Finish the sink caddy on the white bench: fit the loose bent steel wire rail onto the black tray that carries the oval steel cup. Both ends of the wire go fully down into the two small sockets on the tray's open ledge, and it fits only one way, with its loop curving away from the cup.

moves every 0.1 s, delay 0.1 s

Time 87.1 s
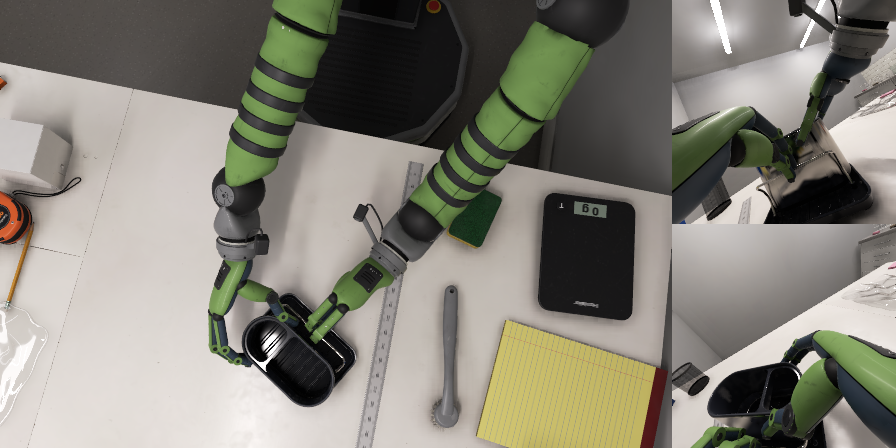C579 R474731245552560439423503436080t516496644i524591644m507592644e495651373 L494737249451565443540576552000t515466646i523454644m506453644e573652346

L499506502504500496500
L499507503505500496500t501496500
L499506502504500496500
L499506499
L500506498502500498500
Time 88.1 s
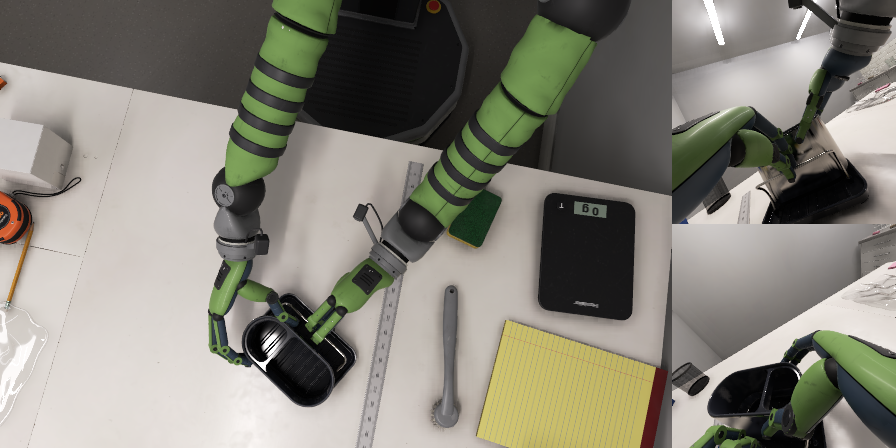C579 R474731245552560439423503436080t516496644i524591644m507592644e495651373 L494738250454570446543571556000t515466646i523453644m506453643e573650347

L496506499502500498500
L496506497
L499507497
L501508499
L502509501
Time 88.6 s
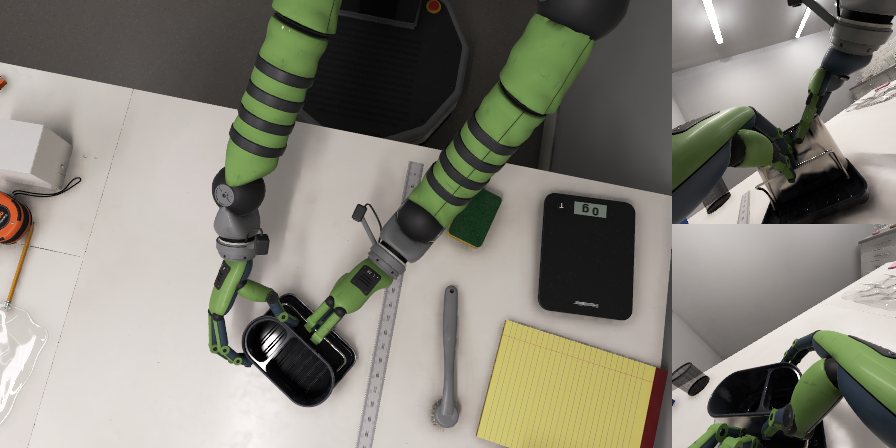C579 R474731245552560439423503436080t516496644i524591644m507592644e495651373 L494738249454571447544570556000t515467646i523453644m506453643e572650347

L501509503
L500509502502500498500
L499508501503500497500
L498507500
hold
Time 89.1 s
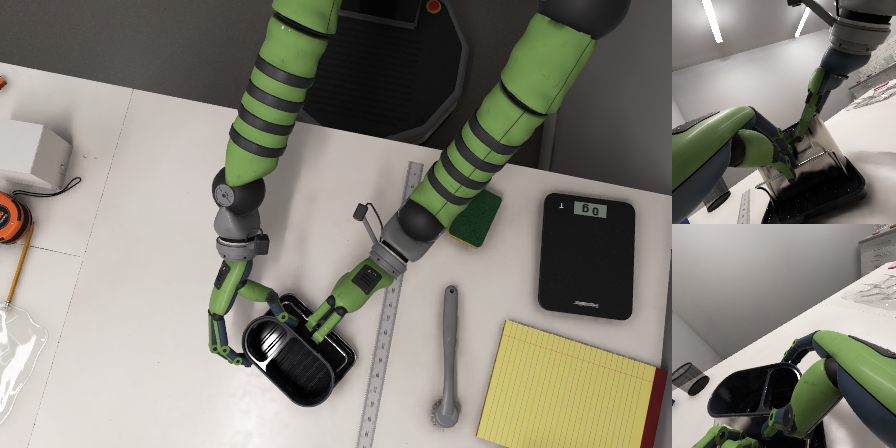C579 R474731245552560439423503436080t516496644i524591644m507592644e495651373 L494738250455572448545569557000t515467646i523453644m506453643e572650347

hold
Lt500494500i499505498
hold
Lt500492500i498506498
L499506501501500499500t500490500
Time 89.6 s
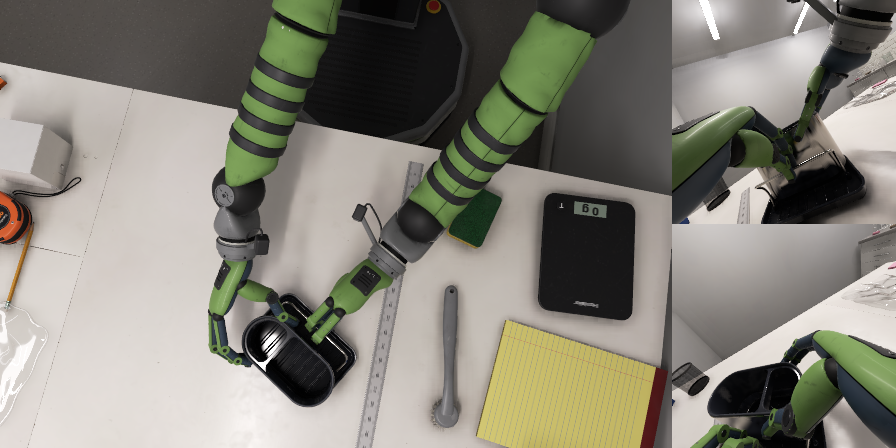C579 R474731245552560439423503436080t516496644i524591644m507592644e495651373 L494738250456573448545568558000t514468646i524453644m506452643e572649347

Lt500489499i498507497m500503499
hold
L499504501502500499500t501488499i498509496m500504499
L499502501t501487499
L500501502t501486499i498510496m500505499
L501501502t501484499m500505498
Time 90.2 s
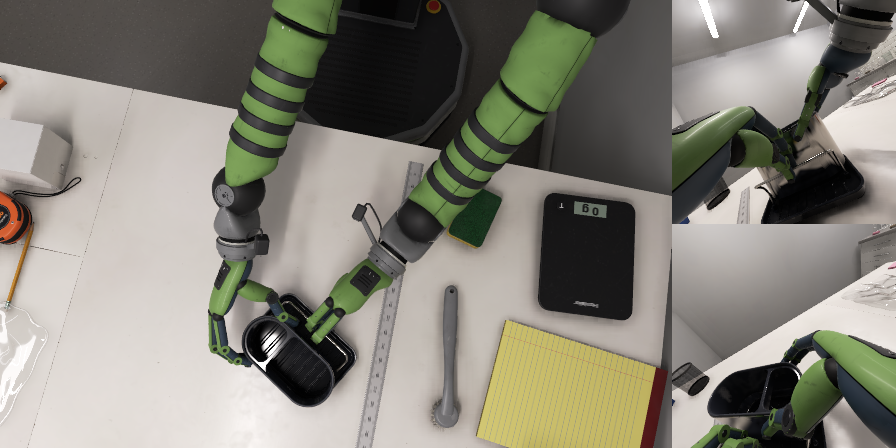C579 R474731245552560439423503436080t516496644i524591644m507592644e495651373 L494738250456574449545567559000t514467646i523453644m506452644e572649347

L501501503
L501501503t502482499i497510495m500505498
hold
Lt502481498i497511495
hold
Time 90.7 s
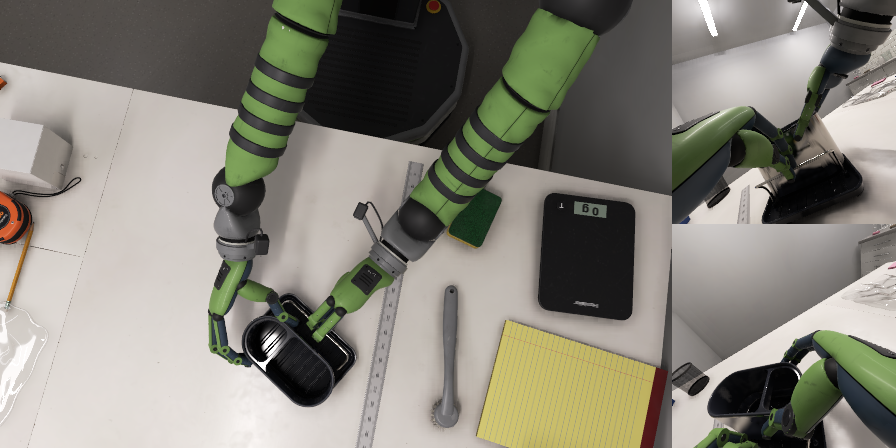C579 R474731245552560439423503436080t516496644i524591644m507592644e495651373 L495738251456575450546566559000t514466646i523454644m506453644e573648348

hold
L500499501
Lt502486498i498508496m500504498
L500499502499500500500t501495500i499503499m500501500
Lt500501500i500499500m500499500
Lt500501501i500498500m500498500
Lt500501501i500498500m500498500
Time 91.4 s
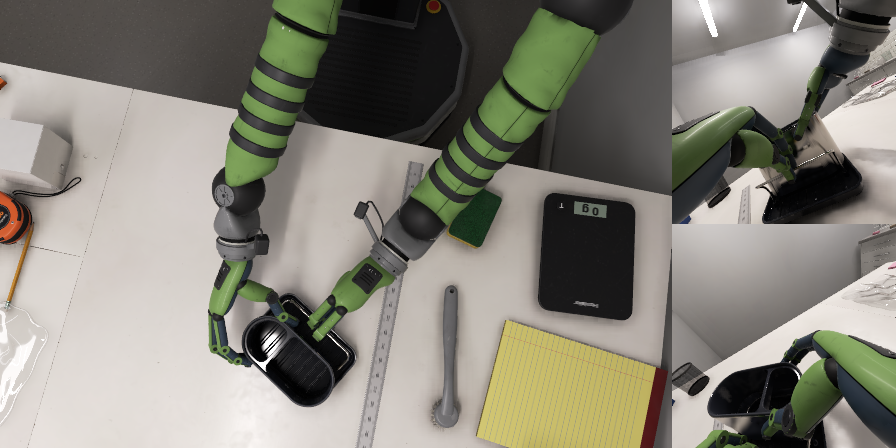C579 R474731245552560439423503436080t516496644i524591644m507592644e495651373 L495738251456574449546567559002t514468647i523452644m506451644e573648348

Lt500502500i500498500m500497500
Lt500504500i500496500m500496500
hold
Li500498500
hold
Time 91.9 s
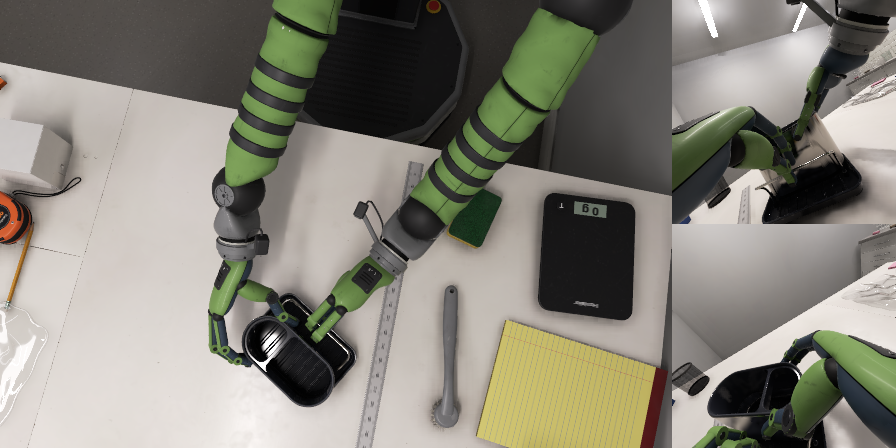C579 R474731245552560439423503436080t516496644i524591644m507592644e495651373 L495739251456574449546567559010t514472647i523448644m506447644e573648348

L500498501
hold
L500497501
hold
hold
hold
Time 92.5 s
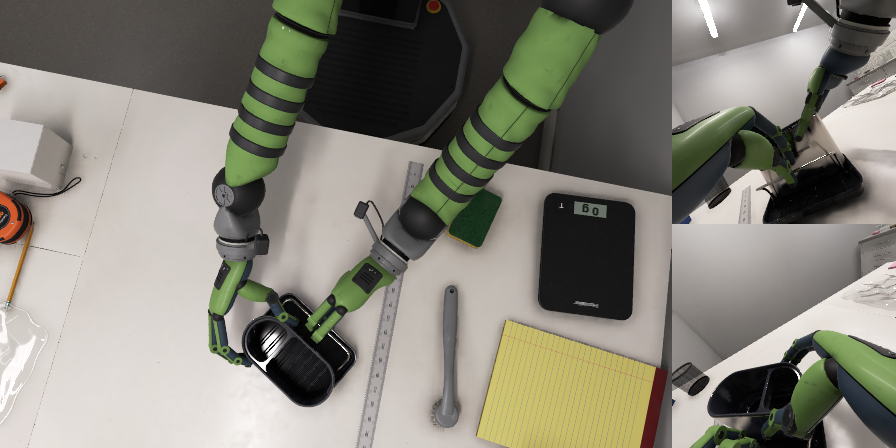C579 R474731245552560439423503436080t516496644i524591644m507592644e495651373 L495738251456574449546567559010t514473647i523448644m506447644e573648348

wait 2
L502499500
L504499499
L507499496
L509498494
L510498492
L511498491
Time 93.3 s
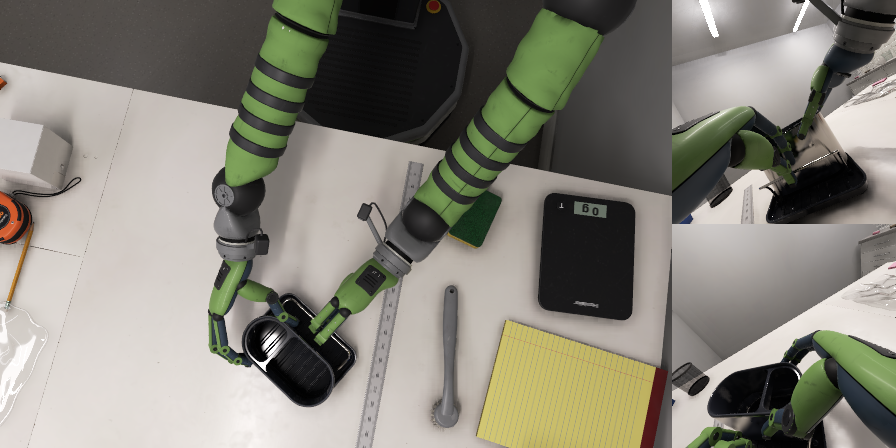C579 R474731245552560439423503436080t516496644i524591644m507592644e495651373 L497738250457574449546567559010t514473647i523448644m506447644e574648347

L511499491
L511499491
L510499492
L508499493
L506499495
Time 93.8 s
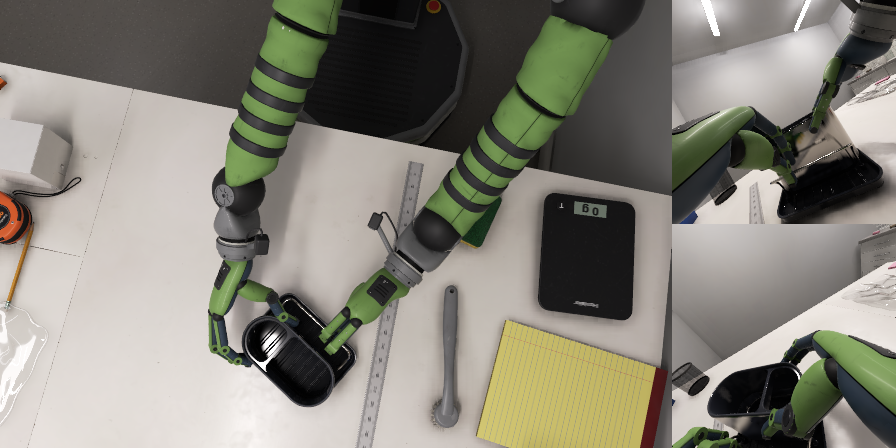C579 R474731245552560439423503436080t516496644i524591644m507592644e495651373 L502738246456574449546567559010t514473647i523448644m506447644e577650347

hold
hold
Rt502521501i496471496
hold
Lt501497499i500506500m500505500
hold
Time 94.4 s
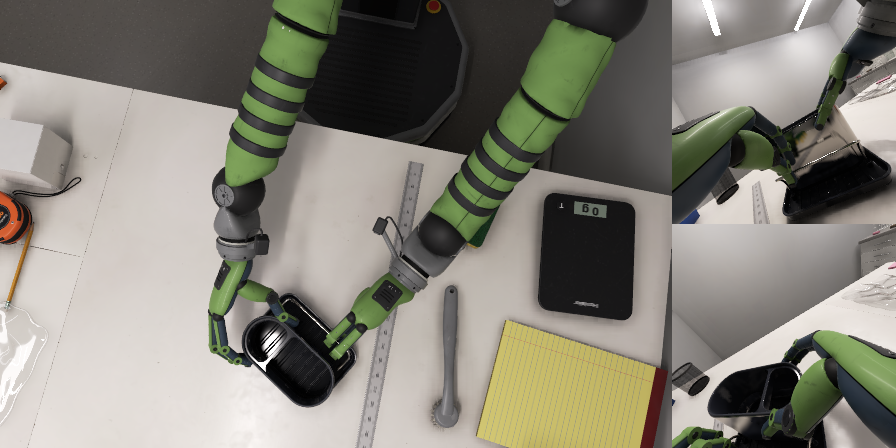C579 R474731245552560439423503436080t516496644i523591644m506592644e495651373 L503738245456574449546567559010t514472647i523448644m506447644e578650347

Lt501496500i500506500m500506500
Lt500495500m500505500
Lt500495500
Lt500498500i499503499m500501499
Lt501495500i498505498m500501498
hold
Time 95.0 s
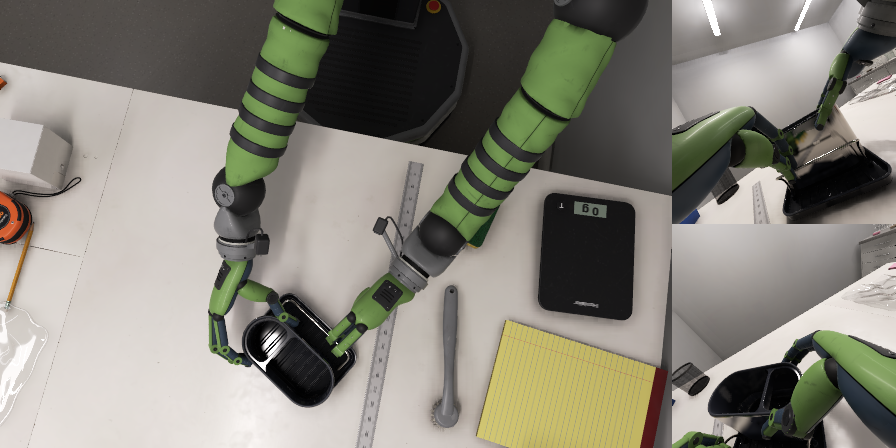C579 R474731245552560439423502436080t516496644i523591644m506592644e495651373 L503738245456574449546567559000t515468646i523456644m507454643e578650347

Lt501494499m500502499
hold
Lt501494500
Li499505498
Rt501521501i498471496
L499500500500500501500
L499502499499501502500
L498503498
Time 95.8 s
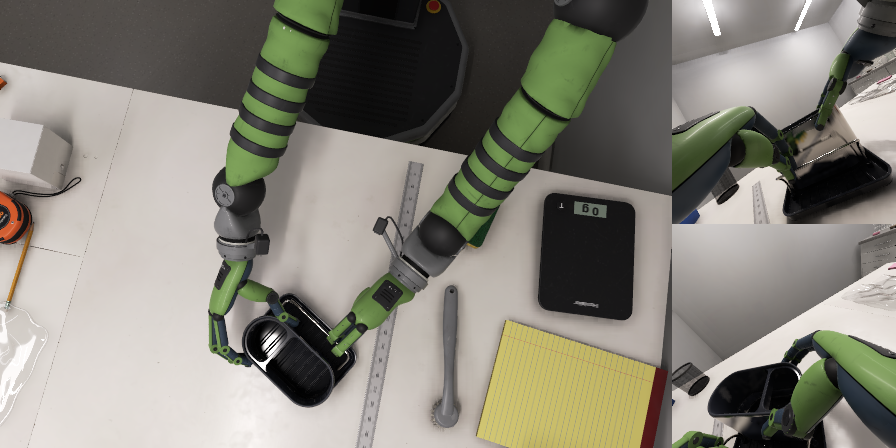C579 R474731245552560439423502436080t516496644i523591644m507592644e495651373 L503738244456574449545567559000t515468646i523457644m507455643e578651346

L498504498
L497505498m499502500
L496506497500500500500
L498508499498500502500
L501511502495500504500
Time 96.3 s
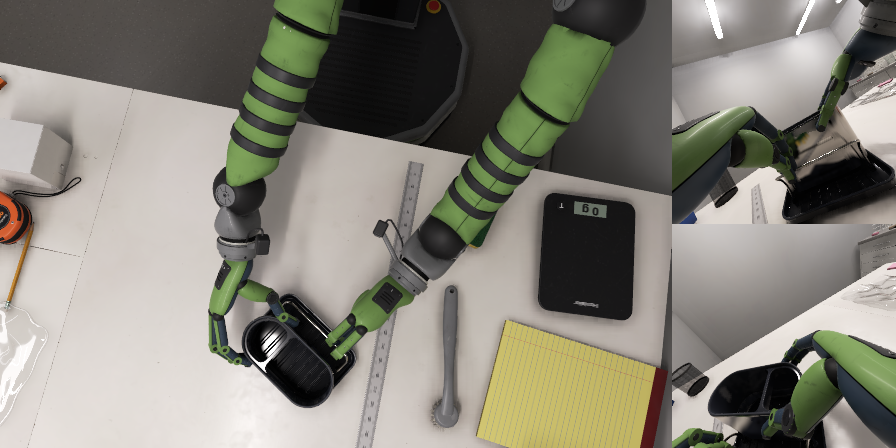C579 R474731245552560439423502437080t516496644i523591644m507592644e495651373 L502738243454572448544569557000t515468646i523457644m506455643e578653346

hold
L499509500500500500500
Rt499521501
L498509500500500500500
hold
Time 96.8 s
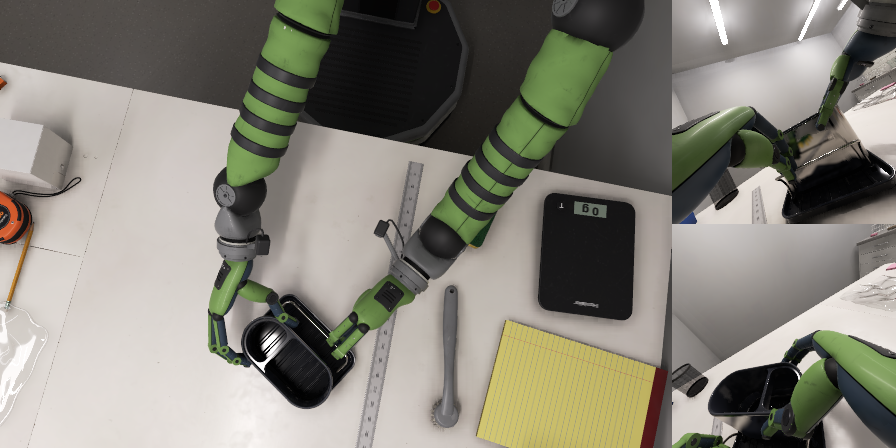C579 R474731245551560439422502437080t516496644i523591644m506592644e496651373 L502738243452569446542572555000t514468646i523457644m506455643e578654345

L498509500501500499500
L496507498504500497500
L497507499503500497500
L498508501
hold
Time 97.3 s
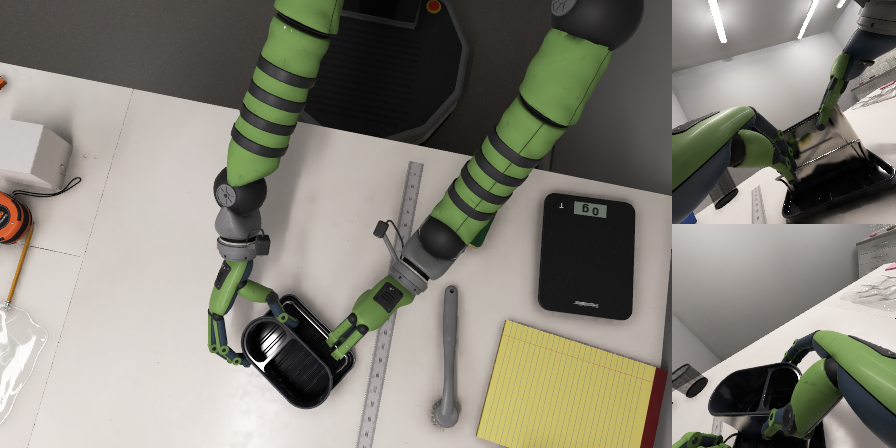C579 R474731245551560439422502437080t516496644i523591644m506592644e495651373 L503738244453570447543571556000t514468646i523457644m506455643e578654345

L499509501501500500500
hold
hold
hold
L494507496501502499500
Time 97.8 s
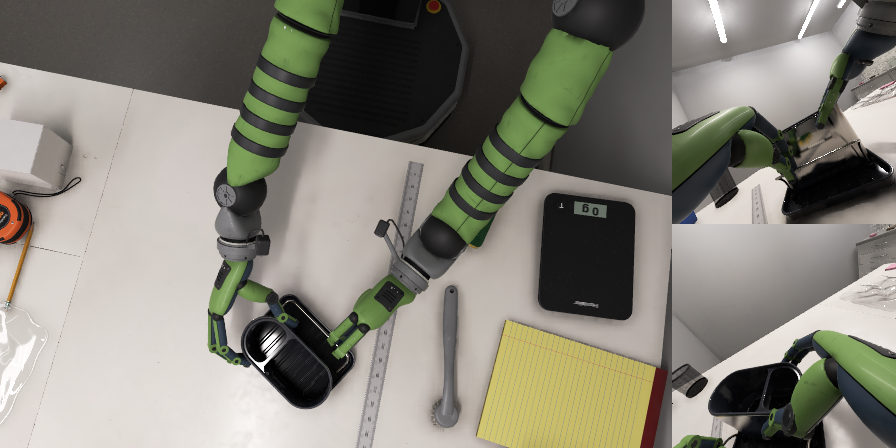C579 R474731245551560439422502438080t516496644i523591644m506592644e495651373 L503739244453570447543571556000t514469646i523457644m506455643e578654345

L493506493
L495509496500503500500
L500513501499502501500
L499512501500501500500
L496509497502500498500
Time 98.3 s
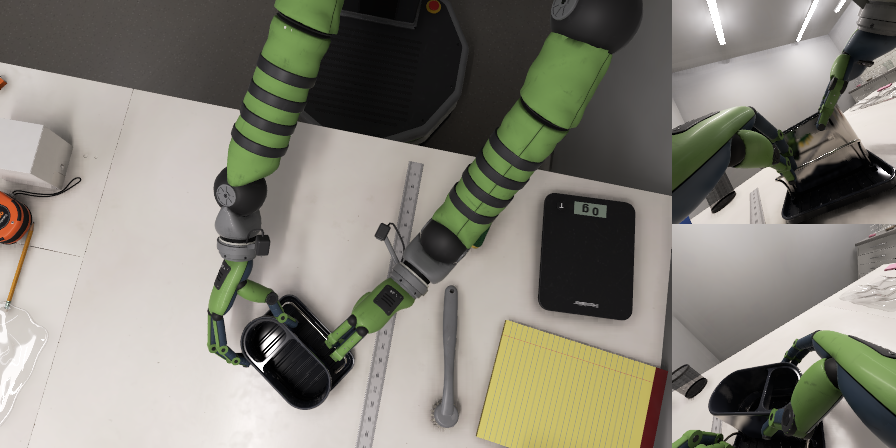C579 R474731245551560438422502438081t516496644i523591644m506592644e496651373 L502739243451569447544572554000t514469646i523457644m506456642e579656345

L496510498501500499500
L499512501500500500500
L498512501500500500500
L495509498502500498500
L496510498502500499500
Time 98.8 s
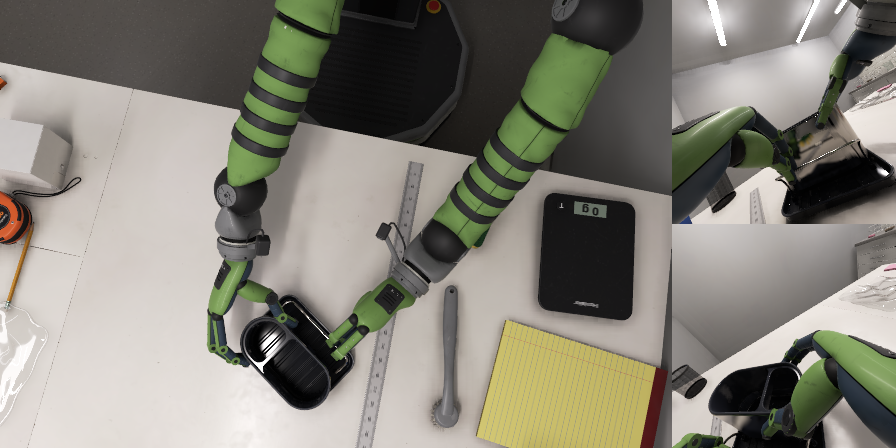C579 R474731245550560438422502438081t516496644i523591644m506592644e496651373 L502739243451569447544572554000t514469646i523457643m506456642e579656345

L499513501500500500500
Rt498521501 L498512500501500500500
L495510498502500498500
L496510498501500499500
L499513502500500500500
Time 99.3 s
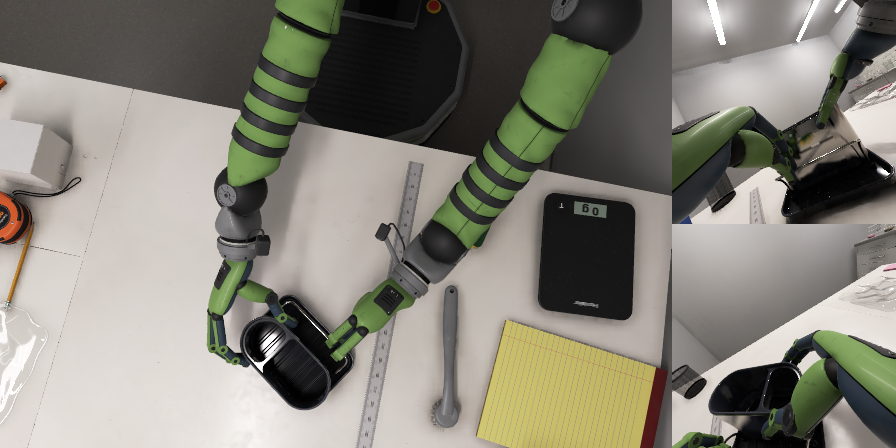C579 R474731245550560438421502438081t516496644i523591644m506592644e496651373 L502739242452570448544571554000t514470646i523457643m506456642e578656345

L498512501500500500500
L495509498502500499500
L495509498501500499500
L498512502500500500500
L499512502501500500500
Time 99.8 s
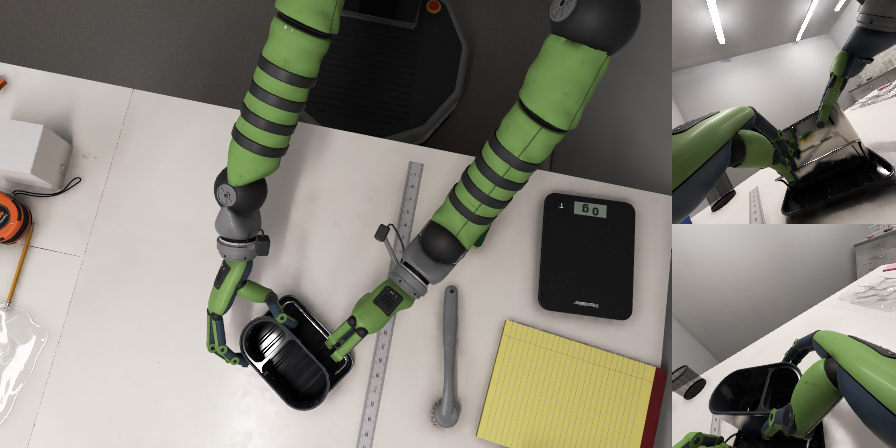C579 R473731245550560438421502438081t516496644i523591644m506592644e496651373 L502740243452569447544572554000t514470646i523457643m506457642e578656345

L498510501502500498500
hold
hold
hold
hold
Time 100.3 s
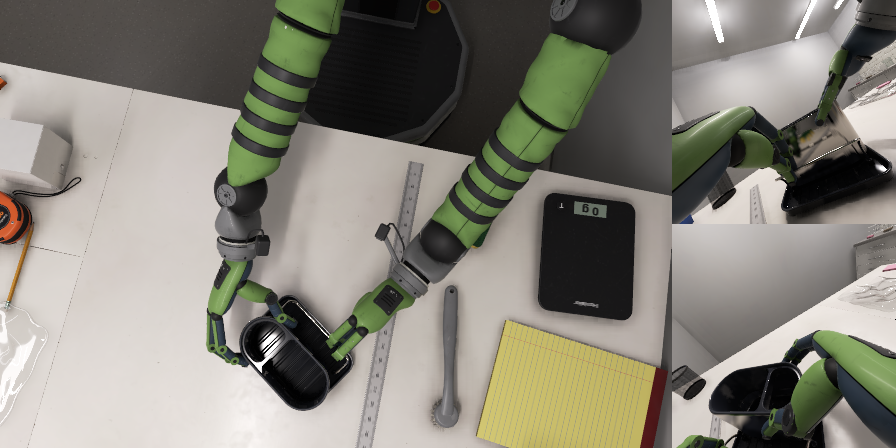C579 R473731245550561438421502438081t516496644i523591644m506592644e496651373 L502740243453571448545570555000t514471646i523457644m506457642e578656345

Rt497521501 L498506500498502502500
L499505501496504504500
L500504502494504506500
L500503502495503506500
L499504501
L497506500
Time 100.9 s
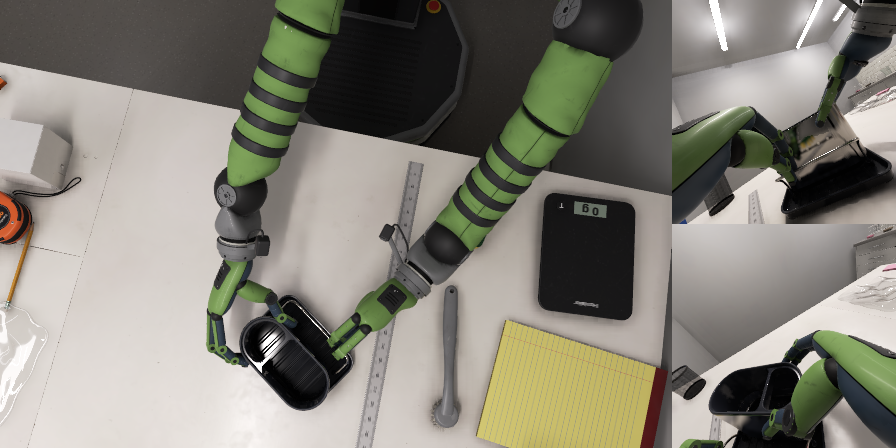C579 R473731245550560438421502438081t515496644i523591644m506592644e496651373 L503740243447565446542576549000t514470646i523457644m506457642e581659344

L495506498500500499500
L494507497501500498500
L496510499499500501500
L499512502497500504500
L498510501499500502500
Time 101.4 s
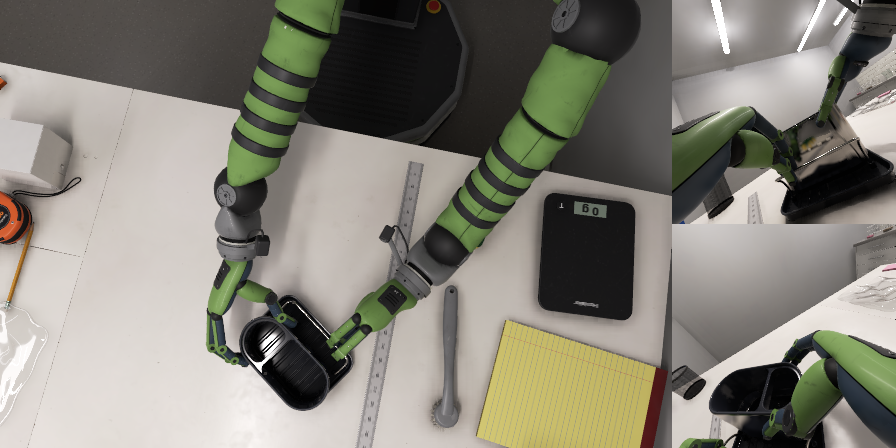C579 R473731245550561438421502439081t515496644i523591644m506592644e496651373 L502740242447564445542577549000t514471646i523456644m506456643e581661343

L495505498502500498500t501490499i498506497m500504498
L496501499500500499500
L500501503497500502500t501490500i498508497m500504498
L499500502499500501500t501489499
L497497499502500498500t501488499i498508496
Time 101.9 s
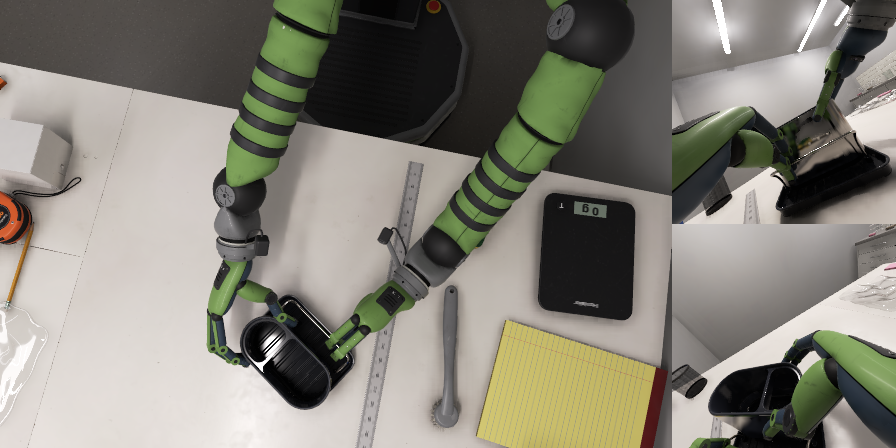C579 R474731245551560439422503438080t514496644i523591644m506592644e495651373 L502743242445562444540578548000t515468646i523456644m506457643e580663343

L497498499501500499500
L500501502498500502500t501487499i497509495m500504497e496506499
L499500501499501501500t501485499i497510495
Rt500521501 L496497498502501497500
L496496498502500497500t501484499i497511495m500505498
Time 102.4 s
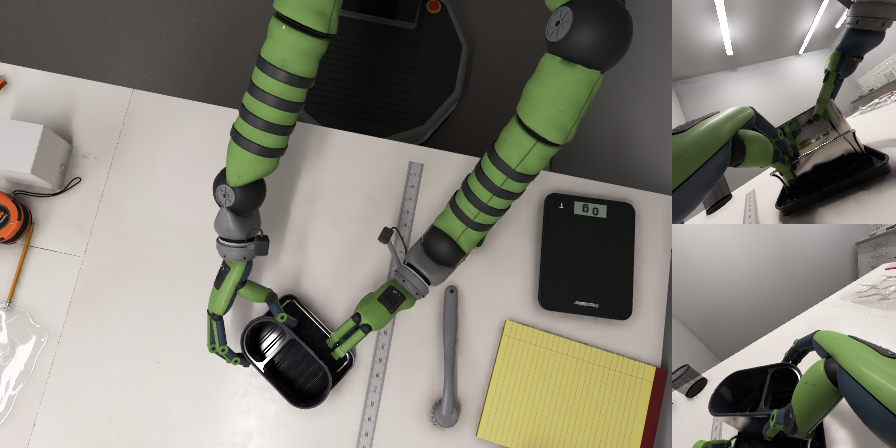C579 R474731245551560439422503438080t514496644i523591644m506592644e495651373 L502743242445563445540578548000t514467646i523457644m506457642e579663343

L498498500499500500500t501483498m500503498
L500500502t502481498i496511494
hold
Lt502480498i496513493m499504498
hold
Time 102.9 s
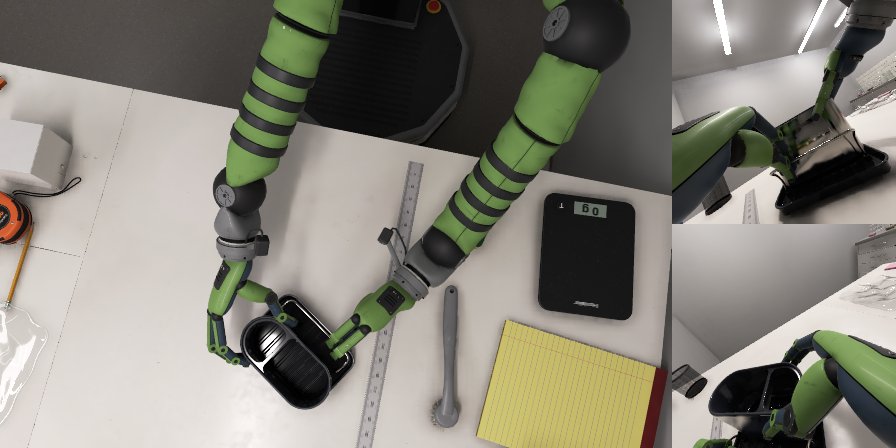C579 R474731245551560439422503438080t514496644i523591644m506592644e495651373 L502743242446563445541577548000t514466646i522457644m506457642e579663343

Lt502479497i497514492m499505497
Lt502478497i496515492
Lt502477497m500506497
Lt503476497i495516492
Rt501521501 Lt502482498i498513494m500505498
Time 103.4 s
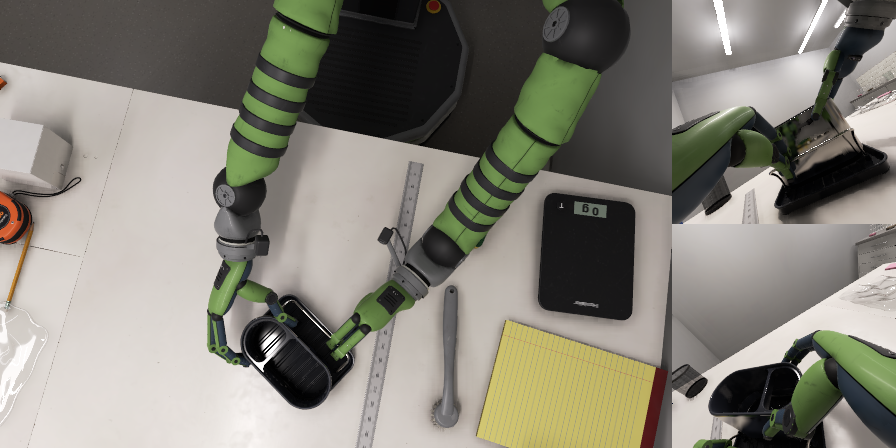C579 R474731245551560439422503438080t514496644i523591644m506592644e495651373 L502744242446563445541577548000t514465646i520456644m506457643e579663343

L499497501498501499500t501494500i500505498m500502499
L499497501497502497500t500501500i501500500m499500500
Lt500501500i500499500m500499500
Lt500501500i500498499m500497499
L501495502t500501500i500498499m500497499
L502491504500500499500t500505500i500492499m500492500
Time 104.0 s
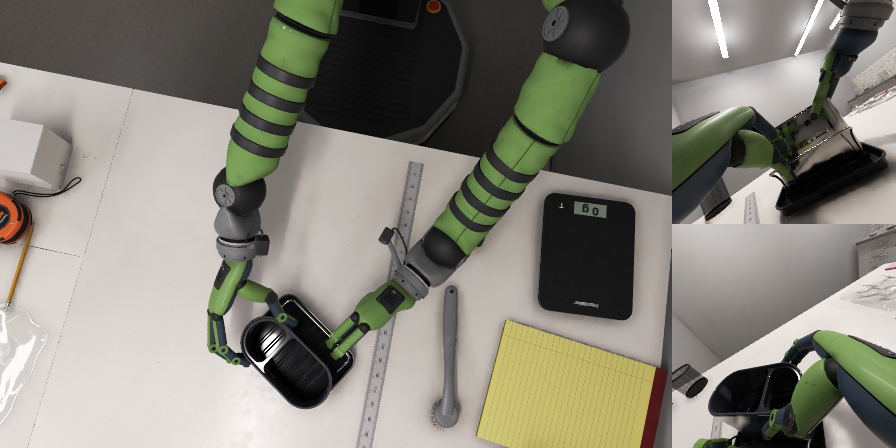C579 R474731245551560439422503437080t515496644i523591644m506592644e495651373 L502743242446563444544577546000t514470646i522454644m506455642e579663343

L504488507501500498500t501508500i500490500m500490501
L504487508502500498500t501501500i501503500m501501501
L504487510503500497500t501500500i501503500m501503501
L503488512504500496500t501500500i501504500
L498489515506500494500i500504500m500504500
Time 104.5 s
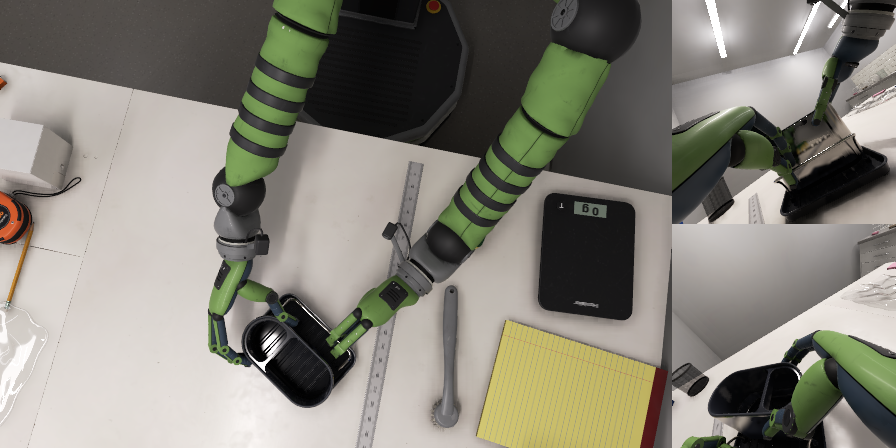C579 R474731245552560439423503437080t514496644i523591644m506592644e495651373 L503739245448566446546575548007t515474646i523452643m507451643e580656345

L493490518507500493500t500492500i499504498m499502499
L487493521509500492500t501479499i497510495m499505497
L483495524509500491500t500496500i500501501m500502501
L479497524509500491500t500498499
L477499524509500491500t500498499m500500501
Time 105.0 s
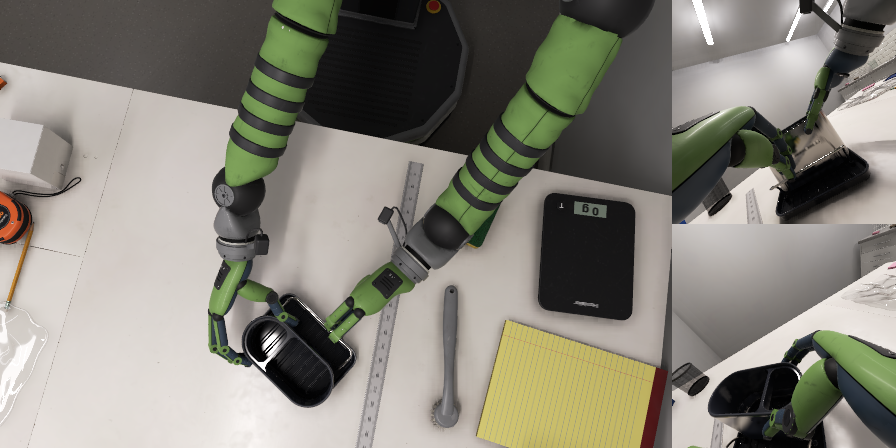C579 R474731245552560439423503437080t514496644i523591644m506592644e495651373 L500738252455575452552566554000t515467646i522455644m506455643e577646348

L478501522508500492500
Rt502521501 L480503519507500493500i500502499m500501499
L484504515505500495500t501497500i499503498
L487504510504500496500
L491504506
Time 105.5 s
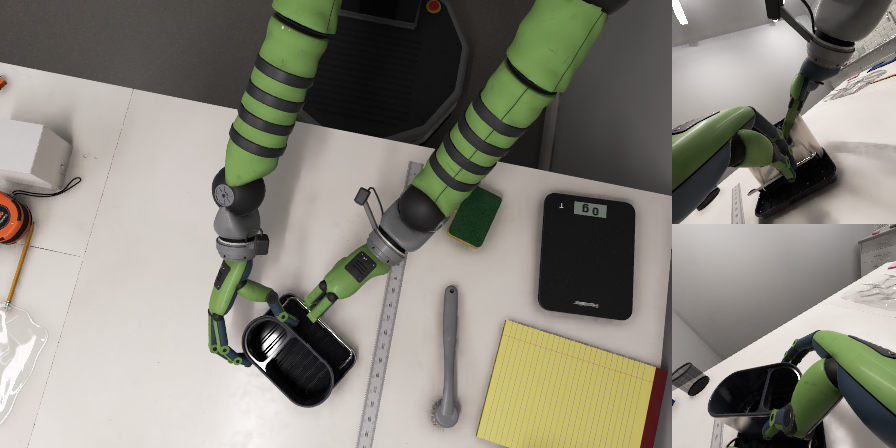C579 R474731245552560439423503436080t515496644i523591644m507592644e495651373 L493739260462584461558555560000t515466646i523455644m506455643e571641351

L493503503
L496503501
L497503500
L498504500
L498505500i500502499m500501500
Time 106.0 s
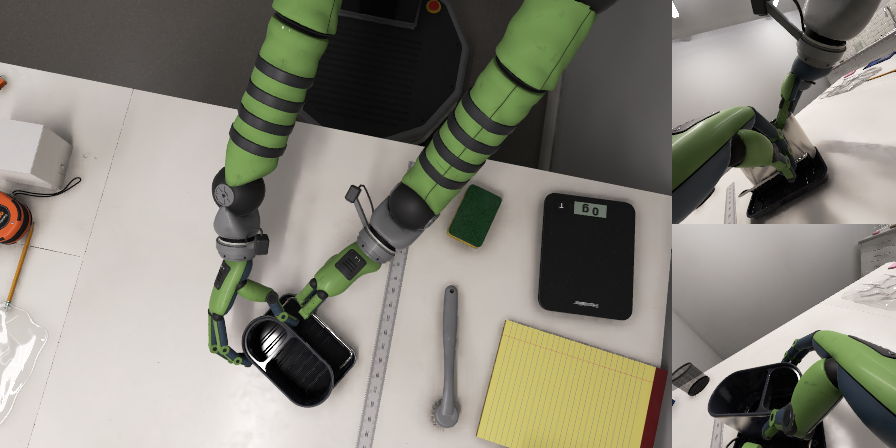C579 R474731245552560439423503436080t515496644i523591644m507592644e495651373 L491740260463585461559553561000t515466646i523456643m506456643e569642351

L498506500
L498506499
L498506500i500501500
hold
Lt500496500
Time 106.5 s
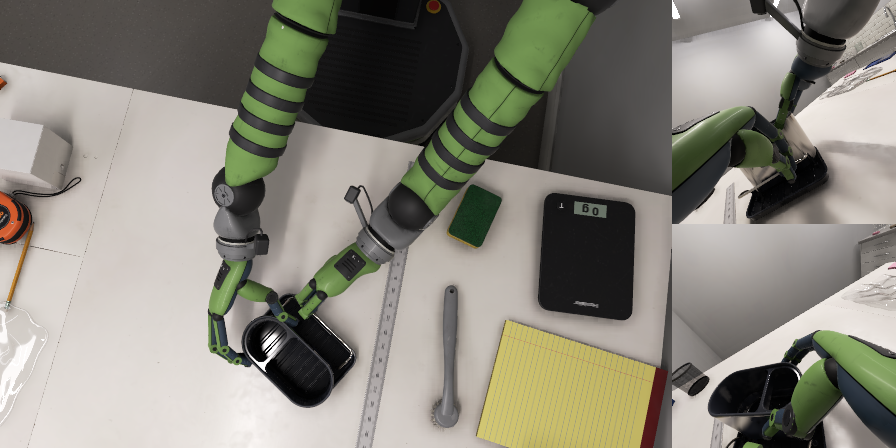C579 R474731245552560439423503436080t515496644i523591644m507592644e495651373 L491741260463584461558554561000t515467646i523457643m506457642e569642351

Li500500501
Lt500496500
Li501499500
hold
Lt500496500
hold
L499502500500499500500
Rt503521501 L499500501500497500500
L500500502
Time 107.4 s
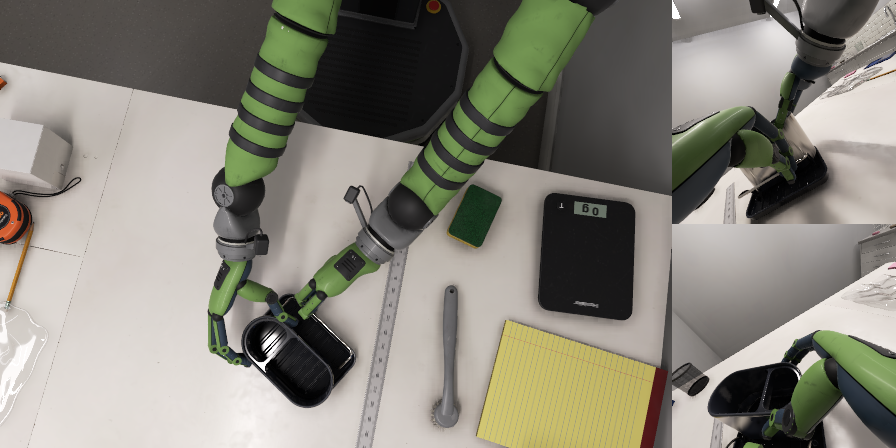C579 R474731245552560439423503436080t515496644i524591644m507592644e495651373 L491741260464584460558554561000t514467646i523457642m506457642e568642351

L500501503501498500500i500499501
L500503503
L499505501
L498507500
L496509498
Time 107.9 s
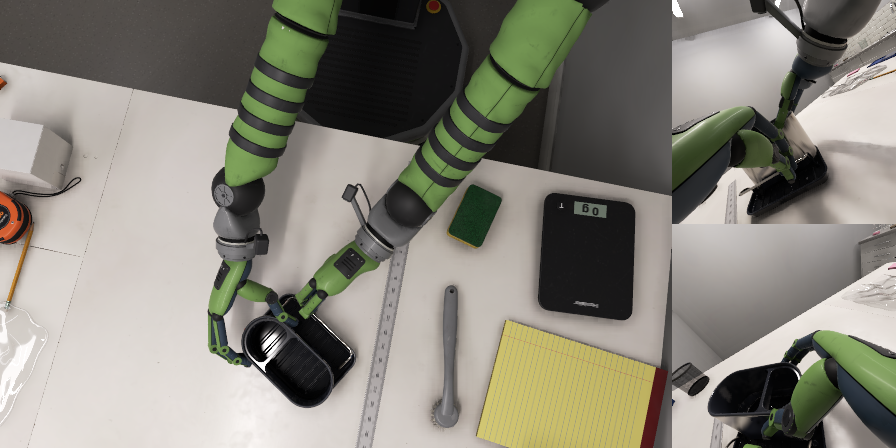C579 R474731245552560439423502436080t516496644i524591644m507592644e495651373 L491741260464584460557554562000t514467646i523457643m506457643e567641351

L495509497
L495509496
L497511498501500499500
L499513500
L498512499t500496499
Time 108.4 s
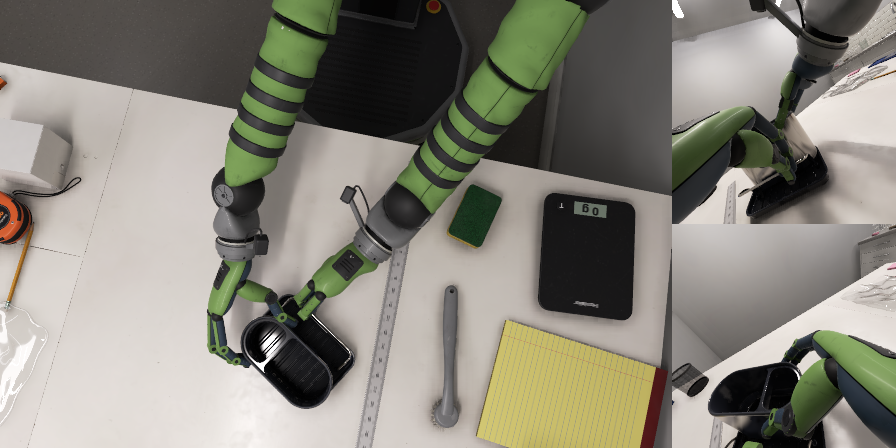C579 R474731245552560439423502437080t516497644i524591644m507592644e495651373 L490741260464584460557554562000t514468646i523459642m506458642e567642351

L497510498i501497501
L498511498
L499513500t500497500
L498511499t500498500i501497502
L497510498m500498502
